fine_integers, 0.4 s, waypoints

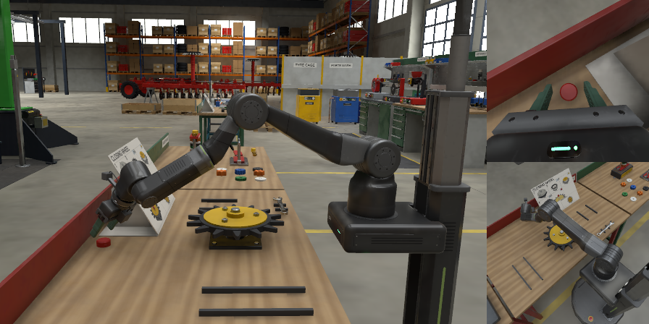R 892 54 52, 55 -27 -79, -44 -90 0, 62. Base. Camera 491 1293 510, -2 -98 -19, -100 2 1
89250,5377,5246,27713,-6437,9415,6200,0,0,0

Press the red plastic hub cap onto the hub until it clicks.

89292,5367,1878,27710,-6443,9411,6200,0,1,-4
